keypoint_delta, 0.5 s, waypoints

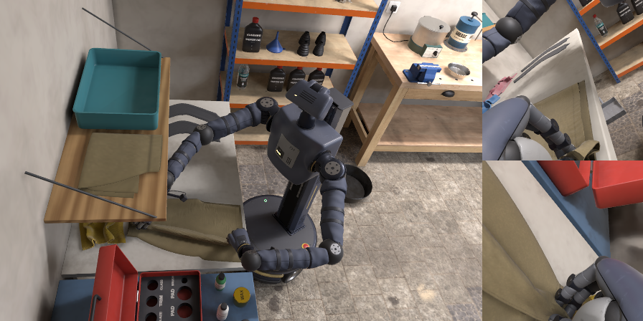R -226 1374 869, -39 92 8, -18 1 -98, 1, tips 17 41 123, 22 57 125, 4 56 125, -13 51 122, -28 53 109. L 176 1374 817, -4 94 33, 28 33 -90, 0, tips 14 -37 124, 21 -51 126, 8 -51 125, -13 -48 122, -28 -49 109. Base. Camera 2204, 10 73 68, 99 -13 0

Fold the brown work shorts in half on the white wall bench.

R499500497502501497504501505t500501498i498502499m500505500r500510500l499510501 L501502497502502498500498506t503485493i500502497m496497498r500490501l498490501
